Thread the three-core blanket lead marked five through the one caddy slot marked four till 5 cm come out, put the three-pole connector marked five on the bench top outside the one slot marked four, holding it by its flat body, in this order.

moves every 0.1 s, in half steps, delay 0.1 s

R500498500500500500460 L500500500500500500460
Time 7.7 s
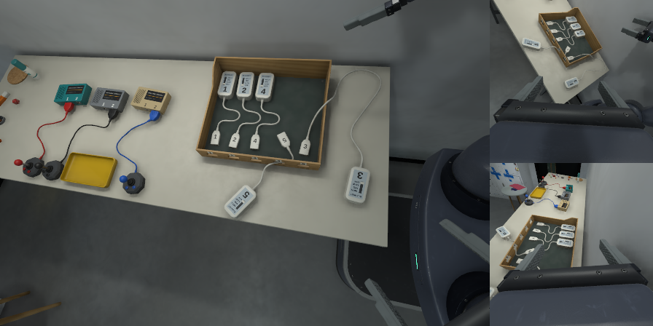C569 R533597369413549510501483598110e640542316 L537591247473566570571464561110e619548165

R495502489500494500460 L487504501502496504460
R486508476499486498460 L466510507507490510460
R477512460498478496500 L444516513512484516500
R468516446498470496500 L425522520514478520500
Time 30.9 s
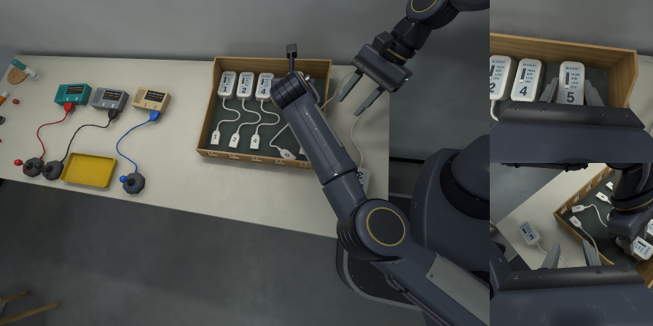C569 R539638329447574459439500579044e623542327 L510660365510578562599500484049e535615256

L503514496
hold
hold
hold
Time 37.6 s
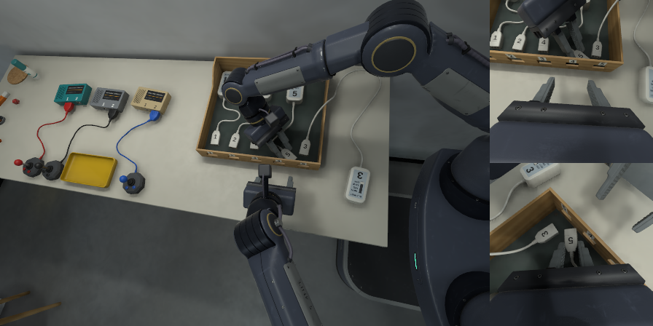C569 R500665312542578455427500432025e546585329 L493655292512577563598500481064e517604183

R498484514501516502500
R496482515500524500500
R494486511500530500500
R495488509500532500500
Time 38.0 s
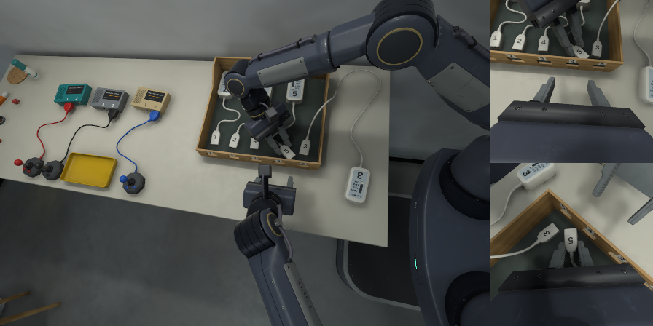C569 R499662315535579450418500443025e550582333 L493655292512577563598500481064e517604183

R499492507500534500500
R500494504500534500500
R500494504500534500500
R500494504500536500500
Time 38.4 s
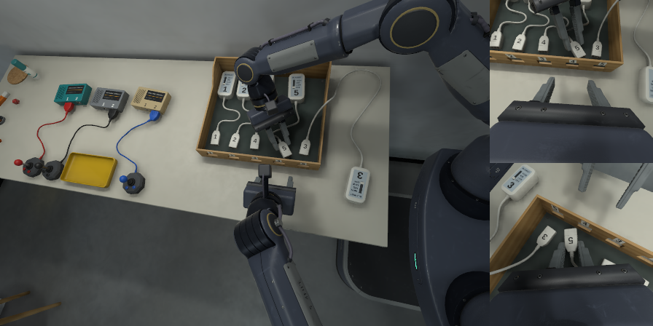C569 R498661316522579442406500465025e555577336 L493655292512577563598500481064e517604183

R500496504501536502500
R501498502501534502500
R500498500500532500500
R500498500500530500500
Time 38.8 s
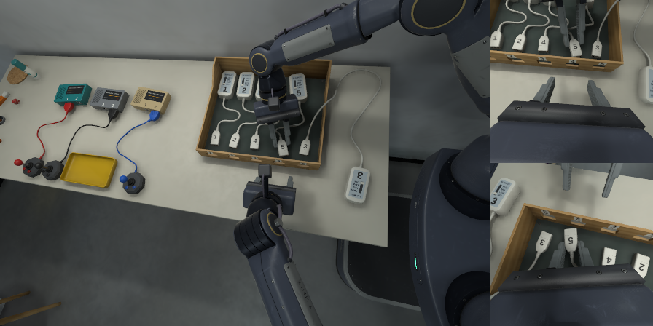C569 R498660317507579439401500489025e559572337 L493655292512577563598500481064e517604183

R499498498500530500500
R500498496500524500500
R502498495500518500500
R501498493500514500500
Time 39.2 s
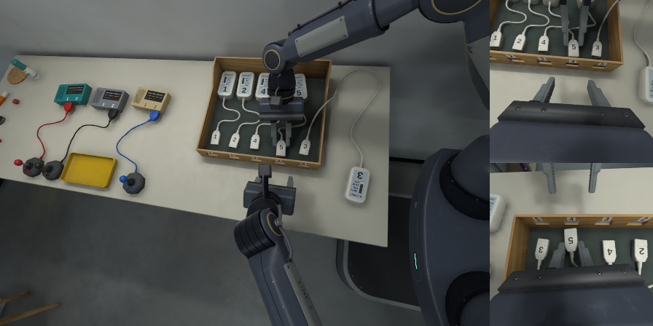C569 R498660317493579439401500512025e564567338 L493655292512577563598500481064e517604183

R501498493500510500500
R502498495500506500500
hold
hold
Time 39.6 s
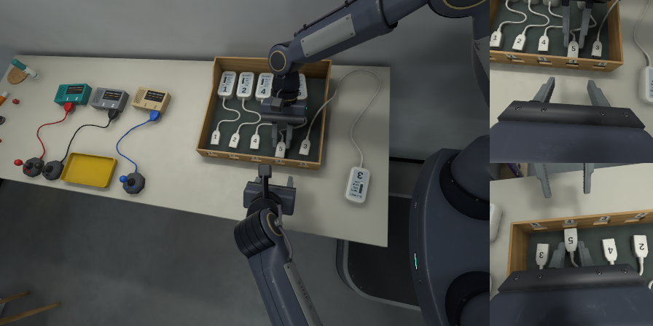C569 R498660316489579440402500519025e565566337 L493655292512577563598500481064e517604183

R499498489 L505508511500500500480
R498498481 L506516522
R499498478 L506518526
R500496480 L508516527
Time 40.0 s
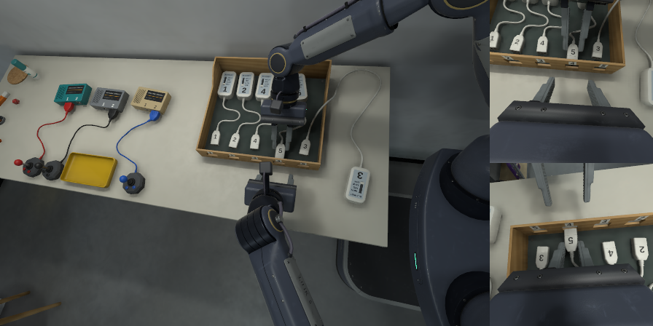C569 R497660313489579440402500518025e565566336 L494657295512577563598500481064e516606186

R498496481 L507514525
R497498479 L505508520
R499498478 L504504514502500499500
R500498482 L505502511
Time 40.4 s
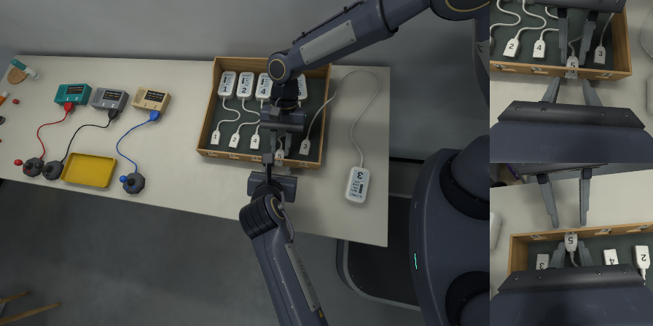C569 R496660310489579440402500518025e564566335 L494660300512577563598500481044e515607190

R499498489 L503500507
hold
hold
hold
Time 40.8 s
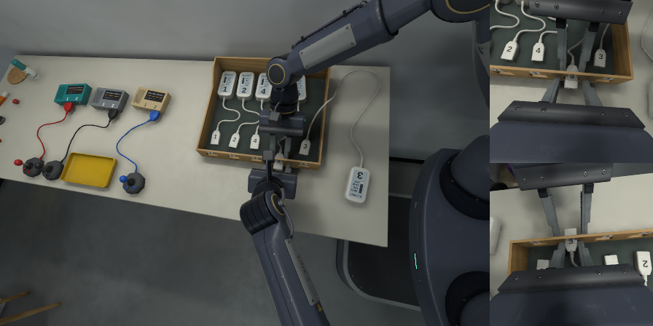C569 R496660307489579440402500518025e564565334 L495661302512576563598500481044e515608191

L502498499500500500460
L502498499500500500460
L502498499500500500460
hold
L502498499501500502470
R502498499
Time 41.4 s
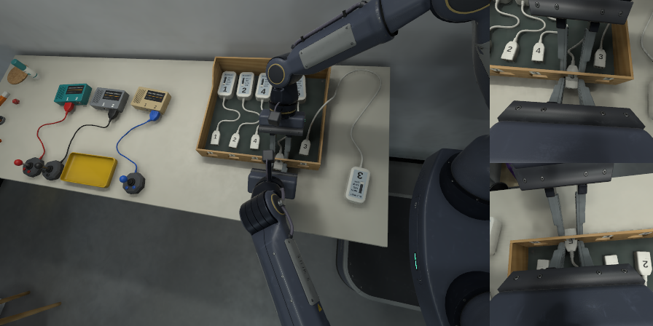C569 R496660307489579439402501518025e564565334 L495661302512576563598500481025e515608191

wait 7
R502498499500500500515
hold
hold
hold
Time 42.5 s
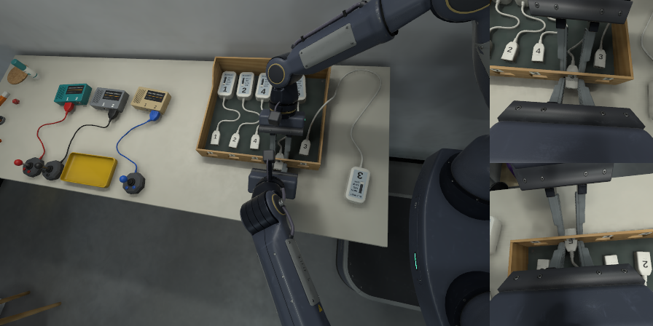C569 R496660307489579439402500518035e564565334 L495661302512576564598500481025e515608191

hold
hold
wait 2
R502472510 L499498483
R505444520501502502500 L496498469
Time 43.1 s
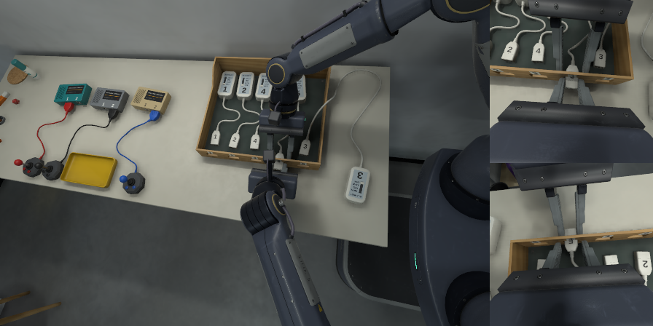C569 R496658308489579439402501518040e565564334 L495661301512576563598500481025e515608190

R506422522 L496498462
R505418520 L496498464
R503422516 L496500462
R505434511 L494500463
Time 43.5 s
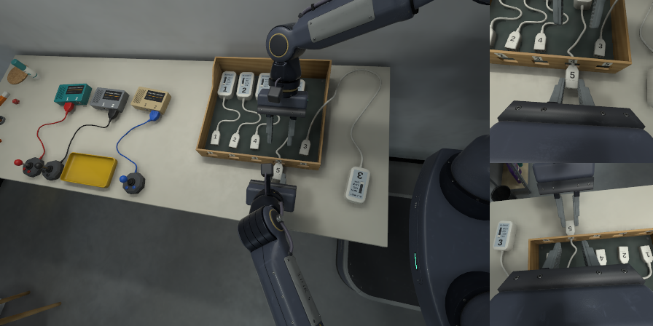C569 R497641313488579440402500519040e572558333 L493661293512576564598500481025e516608183

R504446509 L493500461
R503460507 L496500462497500499500
R502478504 L496500462
L496500462
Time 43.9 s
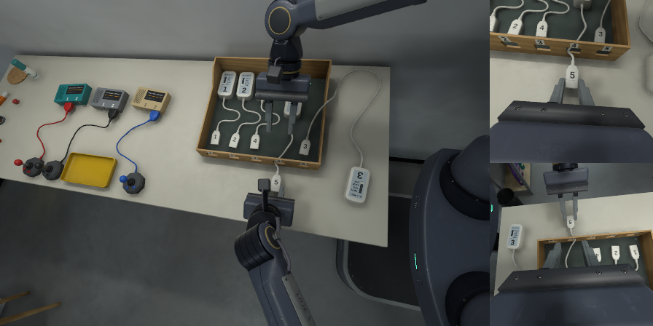C569 R497632315488579440402500519040e575556333 L492661284512577563598500481025e518608177

L494502463
L494502463
L496502464498500501500
L496500462
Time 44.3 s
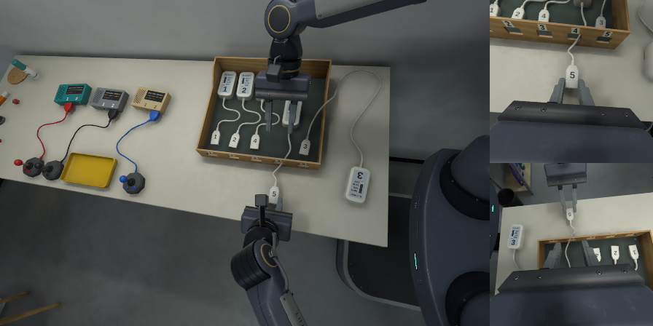C569 R497633315488579440402500519040e575556333 L490662276512577562598500482025e520608171

L496500462
L495502467
L499510483
L503518501
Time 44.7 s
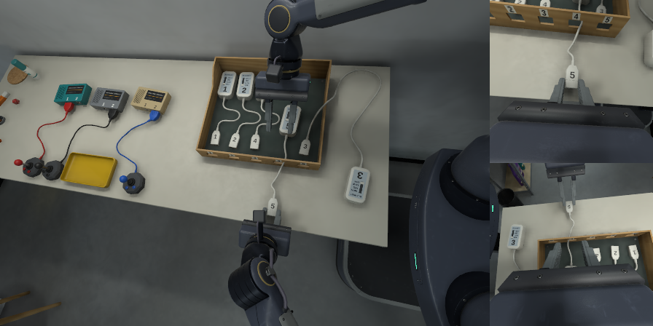C569 R497633315488579440402500519040e575556333 L489662270512577562598500482025e521609166

L504518509
L503514512
L504508509
hold
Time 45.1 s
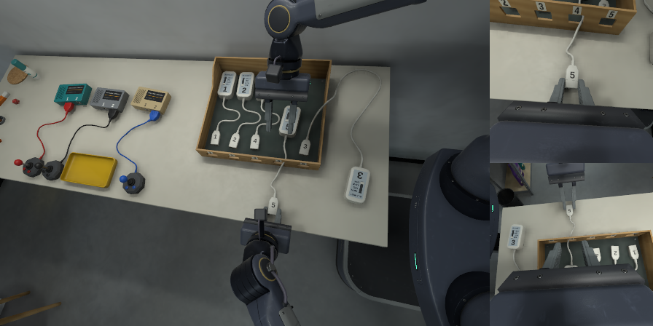C569 R497633315488579440402500519040e575556333 L489666272512577562598500482025e520611167

L503500501498500501500
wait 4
L503500501500500500521
hold
hold
hold
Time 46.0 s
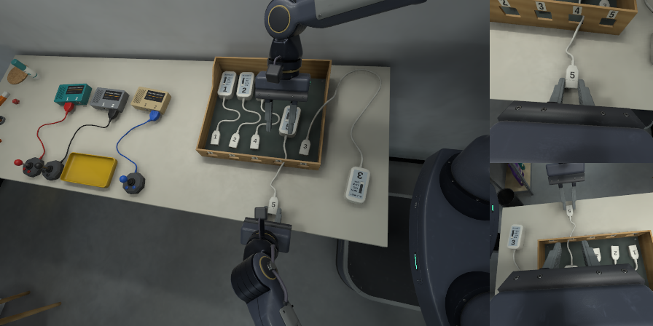C569 R497633315488579440402500519040e575556333 L490666272511578562598500482025e520610168

hold
hold
hold
hold
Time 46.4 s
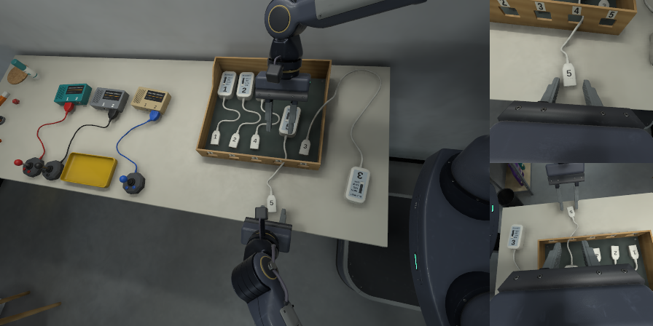C569 R497633315488579440402500519040e575556333 L490666272512578562598500482046e520610168

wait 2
L498482492
L496460482
L497444475
L495438471502500499500
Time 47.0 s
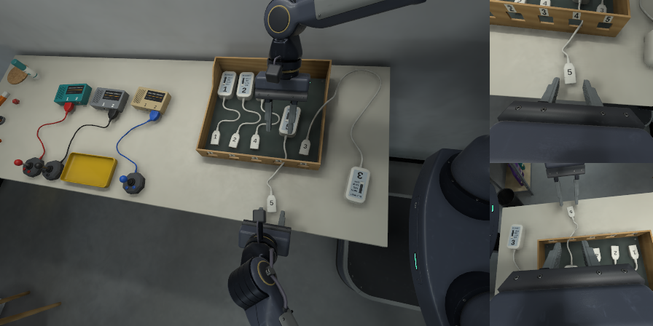C569 R497633315488579440402500519040e575556333 L489660270511578562598500482046e521608166

L496442473
L497448475
L497456479
L497466484
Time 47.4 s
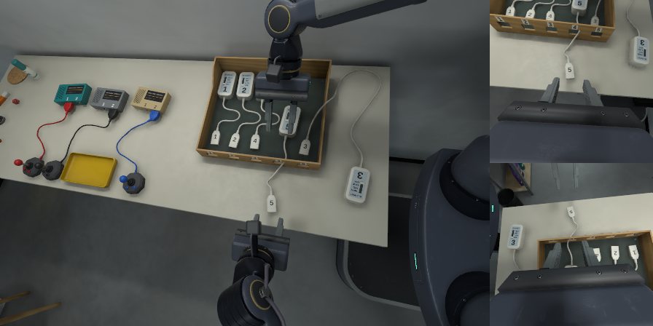C569 R497633315488579440402500519040e575556333 L488647263512577562598500482046e525602162

L500480491
hold
L503498501
hold
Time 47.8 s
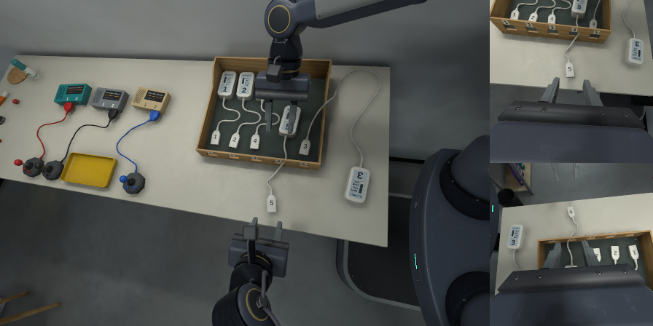C569 R497633315488579440402500519040e575556333 L488645262512577562598500482046e525601161

hold
hold
hold
hold
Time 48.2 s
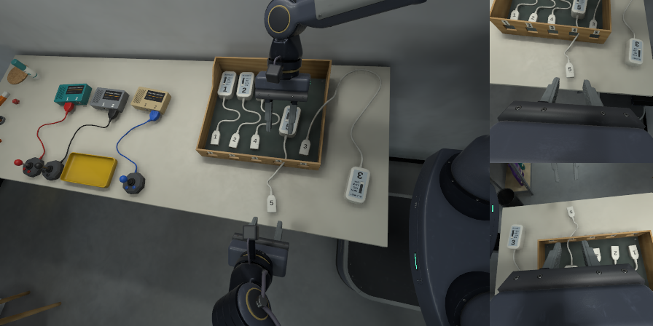C569 R497633315488579440402500519040e575556333 L488645262512577562598500482046e525601161

hold
hold
hold
hold
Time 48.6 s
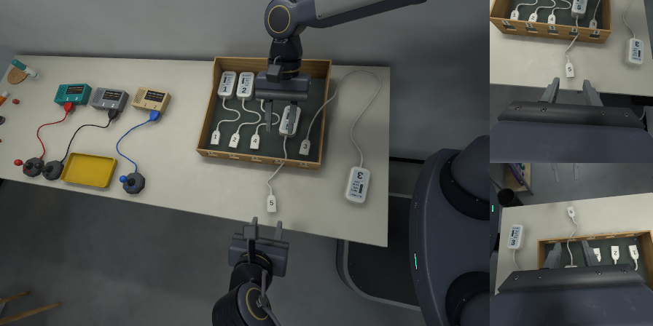C569 R497633315488579440402500519040e575556333 L488645262512577562598500482046e525601161

done
